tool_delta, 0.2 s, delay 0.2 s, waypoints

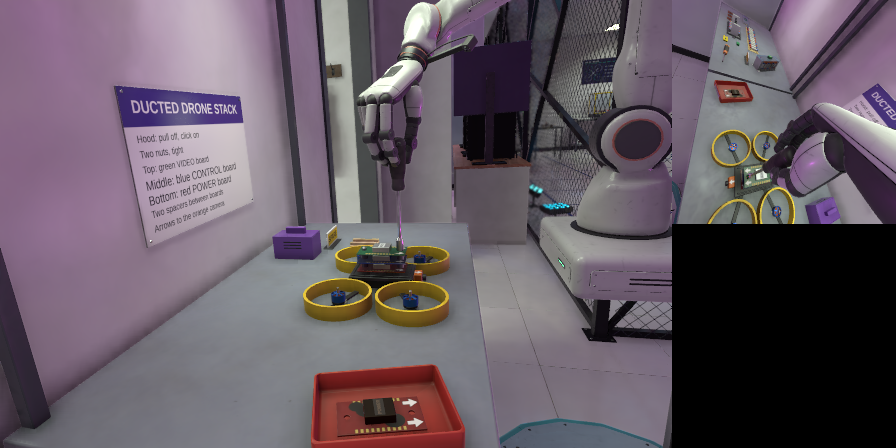R 121 72 817, 0 100 0, -78 0 -63, 25, tips 22 41 176, 34 87 178, 8 88 178, -14 57 86, -30 57 78. Base. Camera 1215, -2 25 97, 100 8 0

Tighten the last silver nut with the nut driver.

R500501498500499531486t501517496i498493498m500492497r500501497l500501498 B500500500
